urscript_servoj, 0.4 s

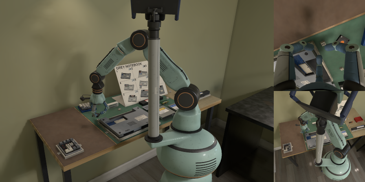R joints -50 35 99 -8 39 89, 322 408 908, 2 4 -100, 84 -55 -1, 32, tips 0 -24 133, 21 12 132, -21 12 132. Torso joints 283. Base. Camera -958 622 1617, 86 -32 -39, -33 -94 3
servoj([-0.8716, 0.6045, 1.7324, -0.1387, 0.6826, 1.5490])
rq_move(197)
set_thumb([0.000, -0.024, 0.133])
set_index([0.021, 0.012, 0.132])
set_middle([-0.021, 0.012, 0.132])
set_torso([0.283])
set_base([0.000, 0.000, 0.0000])

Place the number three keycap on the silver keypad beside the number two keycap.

servoj([-0.8436, 0.6447, 1.6948, -0.1562, 0.7184, 1.5927])
set_thumb([0.000, -0.025, 0.133])
